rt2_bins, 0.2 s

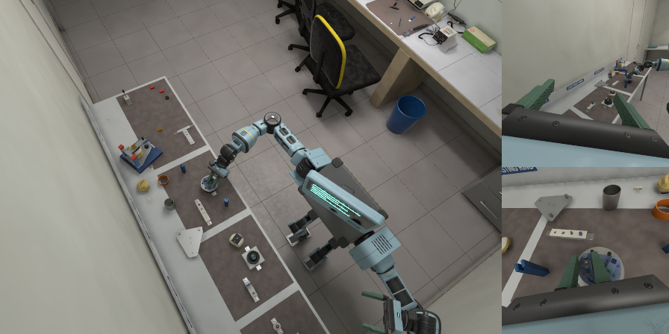R 525 -495 929, 71 24 -66, 33 -94 1, 24. L 346 386 1273, 67 -74 -7, -71 -62 -33, 110. Base. Camera 779 183 2513, -28 -36 -89, -84 54 4

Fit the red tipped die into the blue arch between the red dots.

0 128 128 136 128 128 127 199 128 128 128 128 128 128 0 128 128 128
